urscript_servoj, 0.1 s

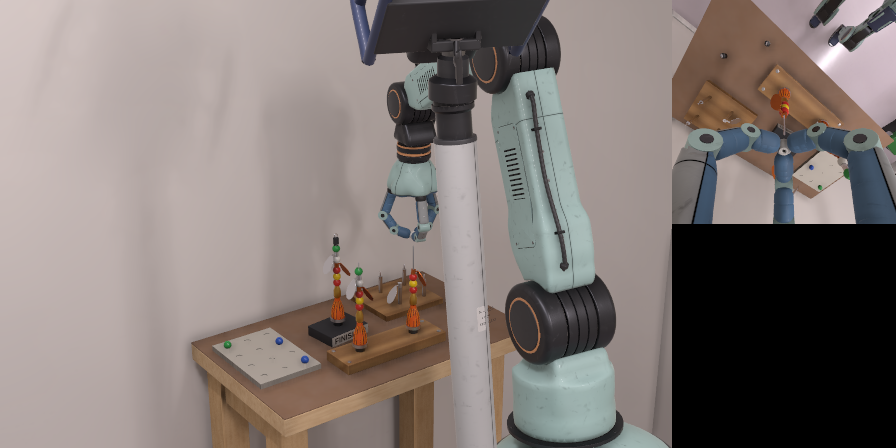R joints 12 7 106 2 59 -112, 415 -87 207, 0 0 -100, -16 99 0, 10, tips 0 -13 132, 11 6 132, -12 6 132. Torso joints 283. Base. Camera -991 1041 937, 77 -53 -36, -57 -82 -2
servoj([0.2086, 0.1254, 1.8522, 0.0292, 1.0373, -1.9575])
rq_move(238)
set_thumb([0.000, -0.013, 0.132])
set_index([0.011, 0.006, 0.132])
set_middle([-0.012, 0.006, 0.132])
set_torso([0.283])
set_base([0.000, 0.000, 0.0000])

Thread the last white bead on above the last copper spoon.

servoj([0.2084, 0.1313, 1.8598, 0.0295, 1.0239, -1.9577])
rq_move(255)
set_thumb([0.000, -0.011, 0.131])
set_index([0.008, 0.004, 0.130])
set_middle([-0.008, 0.005, 0.130])
